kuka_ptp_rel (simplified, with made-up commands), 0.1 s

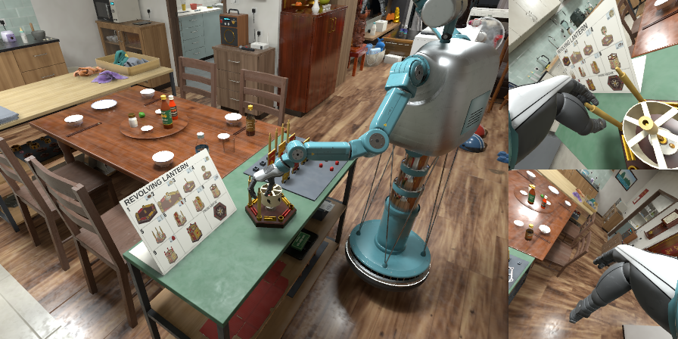R joints 121 21 -60 83 77 -115 57, 460 -109 691, 0 0 -100, 100 0 0, 96, tips 15 -12 123, 21 106 124, 4 106 125. L joints -17 44 53 67 31 -49 16, 207 808 160, 5 10 -99, -42 -90 -12, 31, tips 15 -25 124, 21 -71 125, 4 -70 125. Torso joints 403. Base. Camera -550 1433 927, 65 -51 -55, -62 -79 0

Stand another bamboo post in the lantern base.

L: GRIP(32.2)
